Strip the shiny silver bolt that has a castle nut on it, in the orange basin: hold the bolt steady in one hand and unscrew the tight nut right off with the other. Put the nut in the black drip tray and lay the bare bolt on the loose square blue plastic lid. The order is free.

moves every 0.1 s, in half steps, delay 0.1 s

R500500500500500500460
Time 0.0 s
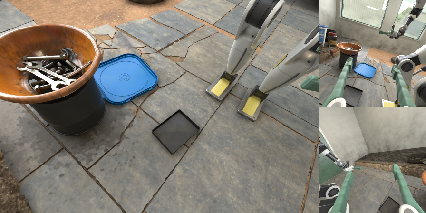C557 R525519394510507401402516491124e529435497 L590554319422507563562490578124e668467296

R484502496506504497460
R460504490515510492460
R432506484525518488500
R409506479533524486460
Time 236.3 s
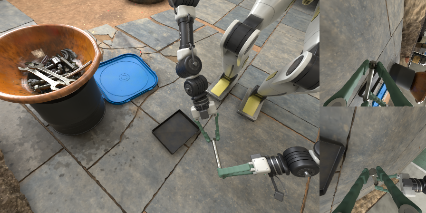C557 R574666317541567439587451504023e529566422 L574666281423564497436423498023e686560287

hold
hold
hold
hold
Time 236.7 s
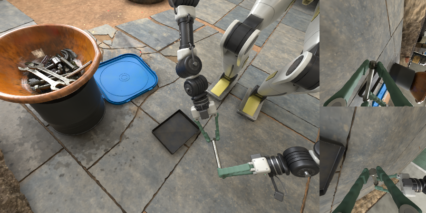C557 R574666317541567439587451504023e529566422 L574666281423564497436423498023e686560287

hold
hold
hold
hold
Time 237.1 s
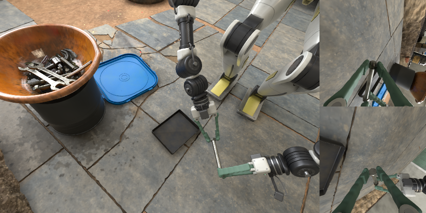C557 R574666317541567439587451504023e529566422 L574666281423564497436423498023e686560287

hold
hold
hold
hold
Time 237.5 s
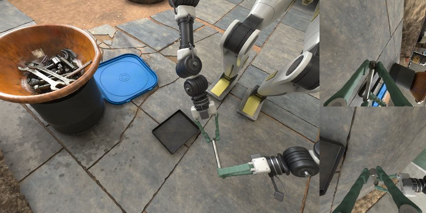C557 R574666317541567439587451504023e529566422 L574666281423564497436423498023e686560287

hold
hold
R499500497501502494510
R499500497501500494507 L499498502499498506500
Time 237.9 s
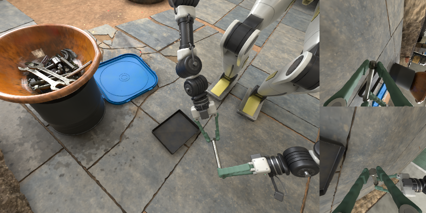C557 R574666317541567439587450504023e529566422 L574666281423564497436423498023e686560287

R499500497502500492500
R500502500505500491500 L500500500501500507500
R499502502510496490500 L498500499501500507500
R501502503514492487500 L497500501501502507500
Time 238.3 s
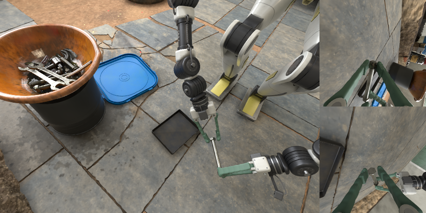C557 R574666316545567441584446503031e527566420 L573666281420560497440420499022e685561288

R501502503518490483500 L496500503501502510500
R503502504520488479500 L496502503502502513500
R500500504521486477500 L495502504501502514500
R502500505521484477500 L496500503500502513500
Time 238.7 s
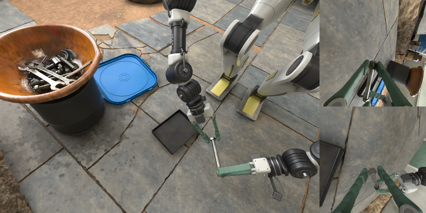C557 R574667317558567453576435501031e522565408 L573666282416554499446416500022e683562289

R503500504520484479500 L496500503500502513500
R501502503519484478500 L495502504500504513500
R503502504515484481500 L497502505501504512500
R502500501513486484500 L498500504501502510500
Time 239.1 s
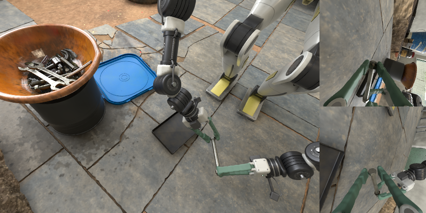C557 R574667318572562469565424499031e519562387 L572667283411545501455411502022e679563291

R504498502510490490500e506474401
R497498501506492494500e508476427 L499500502503500504500
R496500503504496497500 L499500502501500503500
hold
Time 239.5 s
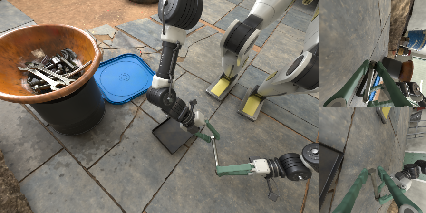C557 R574667318579558478559419499031e520558372 L572667283409541502459409501022e677564292

hold
L500498500
hold
hold
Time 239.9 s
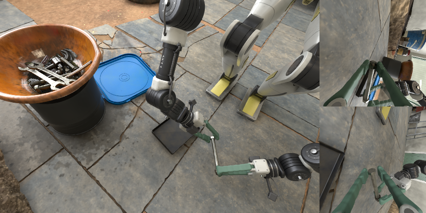C557 R574667318579558478559419498031e521558372 L572667283409541501459409502022e677564292

hold
hold
hold
hold
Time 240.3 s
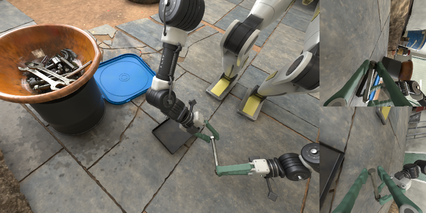C557 R574667318579558478559419498031e521558372 L572667283409541501459409502022e677564292

hold
hold
hold
hold
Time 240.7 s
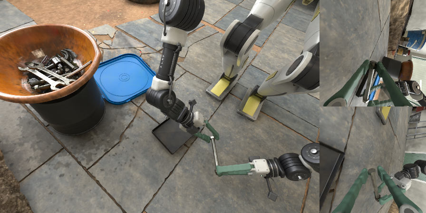C557 R574667318579558478559419498031e521558372 L572667283409541501459409502022e677564292

hold
hold
hold
hold
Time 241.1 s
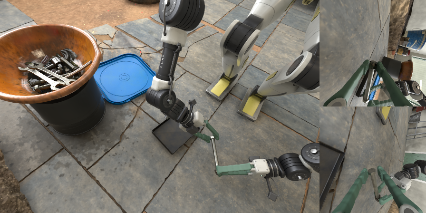C557 R574667318579558478559419498031e521558372 L572667283409541501459409502022e677564292

hold
hold
hold
hold
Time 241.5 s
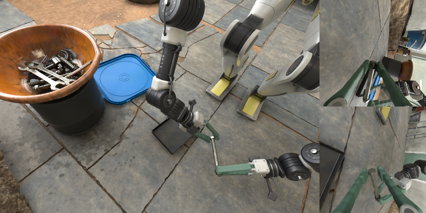C557 R574667318579558478559419498031e521558372 L572667283409541501459409502022e677564292

hold
hold
hold
hold
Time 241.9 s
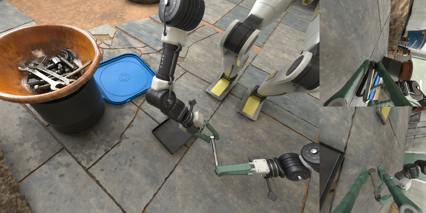C557 R574667318579558478559419498031e521558372 L572667283409541501459409502022e677564292

hold
hold
hold
hold
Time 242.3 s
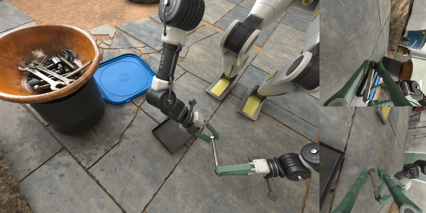C557 R574667318579558478559419498031e521558372 L572667283409541501459409502022e677564292

hold
hold
hold
hold
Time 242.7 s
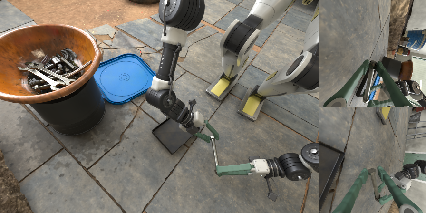C557 R574667318579558478559419498031e521558372 L572667283409541501459409502022e677564292

hold
hold
hold
hold
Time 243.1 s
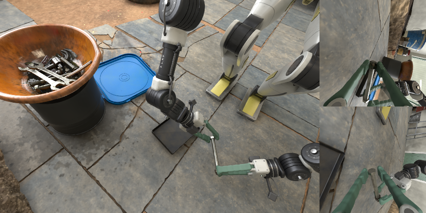C557 R574667318579558478559419498031e521558372 L572667283409541501459409502022e677564292

hold
hold
hold
hold
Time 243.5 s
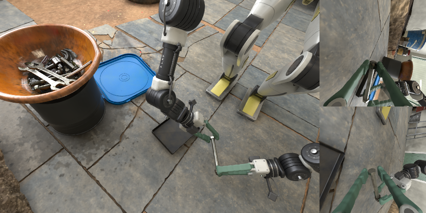C557 R574667318579558478559419498031e521558372 L572667283409541501459409502022e677564292

hold
hold
hold
hold
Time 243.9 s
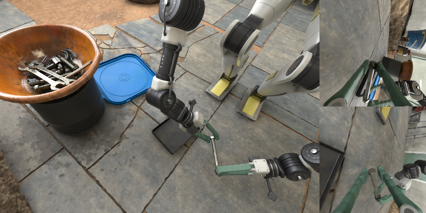C557 R574667318579558478559419498031e521558372 L572667283409541501459409502022e677564292

hold
hold
hold
hold
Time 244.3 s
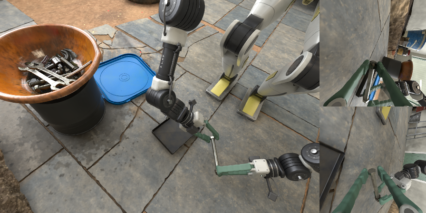C557 R574667318579558478559419498031e521558372 L572667283409541501459409502022e677564292

hold
hold
hold
hold
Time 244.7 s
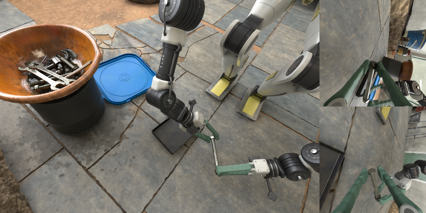C557 R574667318579558478559419498031e521558372 L572667283409541501459409502022e677564292

hold
hold
hold
hold
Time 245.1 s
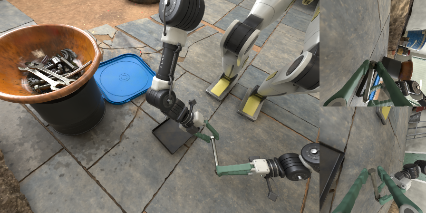C557 R574667318579558478559419498031e521558372 L572667283409541501459409502022e677564292

hold
hold
hold
hold
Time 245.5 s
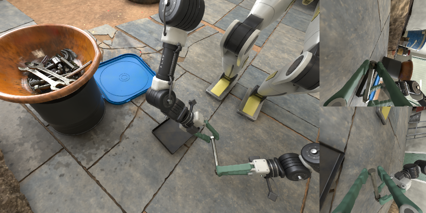C557 R574667318579558478559419498031e521558372 L572667283409541501459409502022e677564292

hold
hold
hold
hold
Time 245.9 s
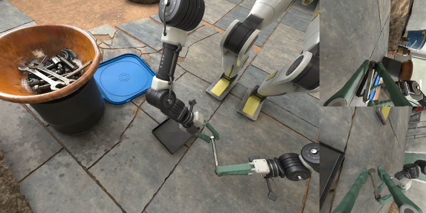C557 R574667318579558478559419498031e521558372 L572667283409541501459409502022e677564292

hold
hold
hold
hold
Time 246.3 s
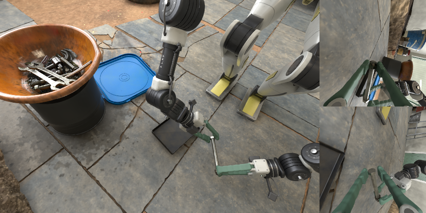C557 R574667318579558478559419498031e521558372 L572667283409541501459409502022e677564292

R501502498
R504502497
R504502497
hold
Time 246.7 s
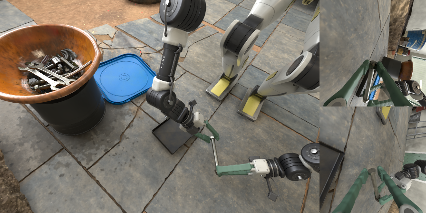C557 R575667318579558478559419498031e521557371 L572667283409541501459409502022e677564292

hold
hold
hold
hold
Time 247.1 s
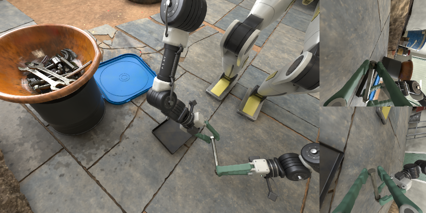C557 R575667318579558478559419499031e522557370 L572667283409541501459409502022e677564292

hold
R500500500500500500470
hold
hold
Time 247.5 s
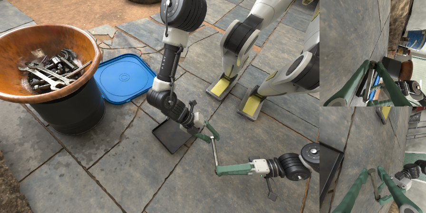C557 R575667318579558478559419498026e522557370 L572667283409541502459409502022e677564292

hold
hold
hold
hold
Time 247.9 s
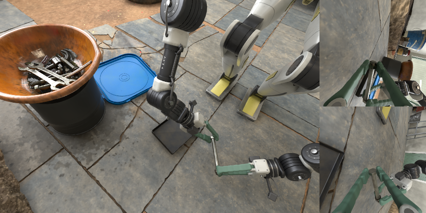C557 R575667318579558478559419498023e522557370 L572667283409541502459409501022e677564292

hold
hold
hold
R500502500 L500502500
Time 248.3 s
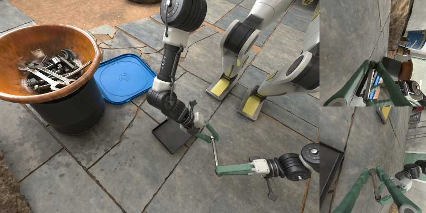C557 R575667318579558478559419498023e522557370 L572667283409541502459409501022e677564292

R500506500499500502500 L500508500501500498500
R502514501501498507500 L500514500501500494500
R501522503500498513500 L502522501499500488500
R501530503499500515500 L502528501500500487500
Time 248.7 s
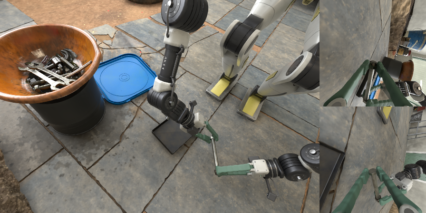C557 R575669318577561479562421498023e522558372 L572669283410544502457410501022e675564292

R499534502499500515500 L500532500500500484500
R498536499499500518500 L501534498501500482500
R500534500499498518500 L501532498500500484500
R500530500499498515500 L501528498500500487500
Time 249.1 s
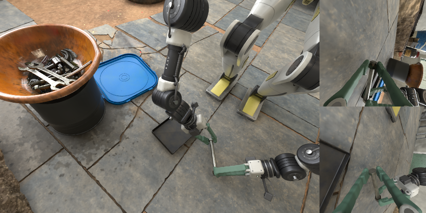C557 R575676318570568478569428498023e525559373 L572675284415552502448414502023e671565292

R498522499500500513500 L501522498500498487500
R497514501 L500512500
R497508501 L500504500
hold
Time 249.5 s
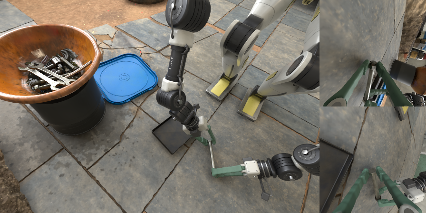C557 R575679319566572479573432498023e526560374 L572679284417556501444417502023e670565292

L501502498
hold
hold
hold
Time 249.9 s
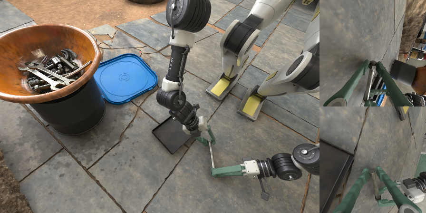C557 R575680319566572479573432498023e526560374 L572679284417556501444417502023e669565292

hold
hold
hold
hold
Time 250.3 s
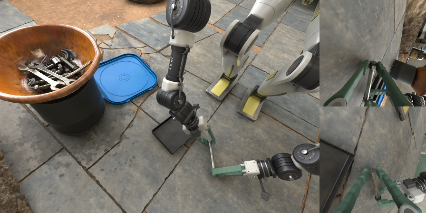C557 R575680319566572479573432498023e526560374 L572679284417556501444417502023e669565292

hold
hold
hold
hold
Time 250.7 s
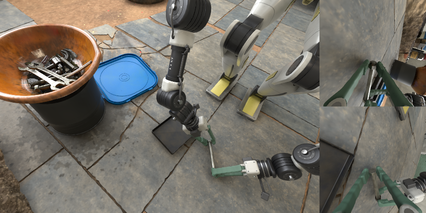C557 R575680319566572479573432498023e526560374 L572679284417556501444417502023e669565292

hold
hold
hold
hold
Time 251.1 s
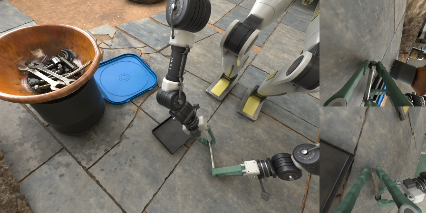C557 R575680319566572479573432498023e526560374 L572679284417556501444417502023e669565292

hold
hold
hold
hold
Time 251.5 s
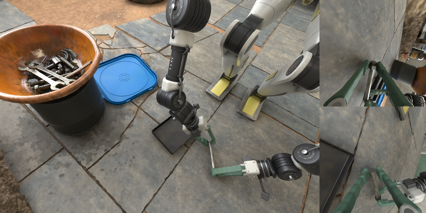C557 R575680319566572479573432498023e526560374 L572679284417556501444417502023e669565292

hold
hold
hold
hold
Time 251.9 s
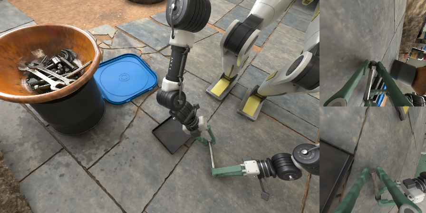C557 R575680319566572479573432498023e526560374 L572679284417556501444417502023e669565292

hold
hold
hold
hold
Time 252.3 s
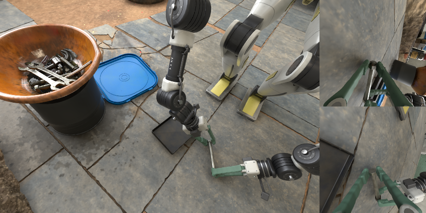C557 R575680319566572479573432498023e526560374 L572679284417556501444417502023e669565292

hold
hold
hold
hold
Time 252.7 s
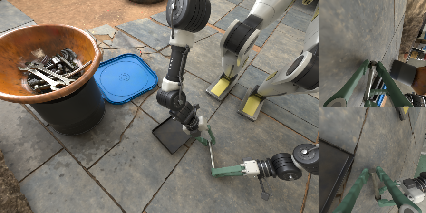C557 R575680319566572479573432498023e526560374 L572679284417556501444417502023e669565292

hold
hold
hold
hold
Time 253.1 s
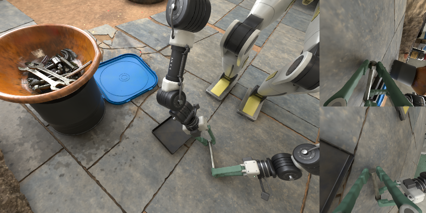C557 R575680319566572479573432498023e526560374 L572679284417556501444417502023e669565292

hold
hold
hold
hold
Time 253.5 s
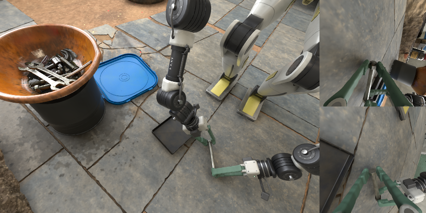C557 R575680319566572479573432498023e526560374 L572679284417556501444417502023e669565292

hold
hold
hold
hold
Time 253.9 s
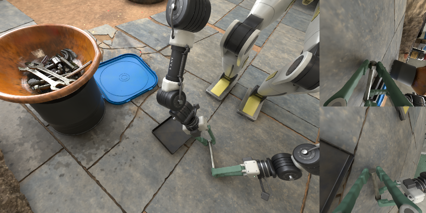C557 R575680319566572479573432498023e526560374 L572679284417556501444417502023e669565292

hold
hold
R498504499
R498508499498498508500 L500506500501500494500
